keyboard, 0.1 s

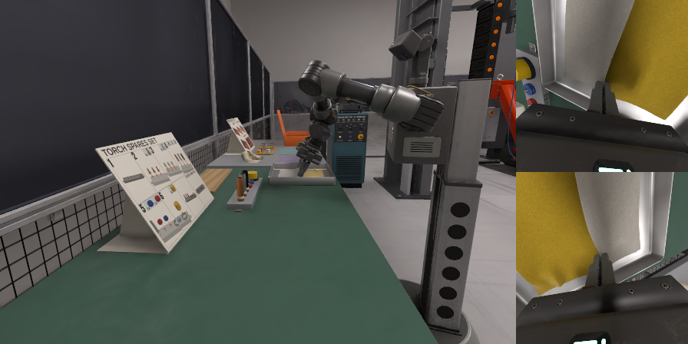R 217 311 1457, -40 92 4, -91 -40 11, 2. L 191 309 1263, -40 91 5, 91 41 -11, 2. Base. Camera 349, -1 23 97, 100 3 0

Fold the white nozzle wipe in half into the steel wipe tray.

R> d1 x2 L> d2 f1 e1 x2
